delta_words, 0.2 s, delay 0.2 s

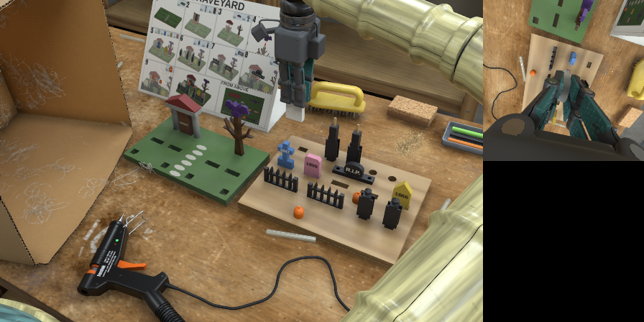R 83 547 819, 1 100 -1, 53 1 85, 11. Base. Camera 782, -3 66 75, 100 4 0

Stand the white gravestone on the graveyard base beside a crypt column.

R left 94 up 4 away 40 cw 1 close 5 B500500500
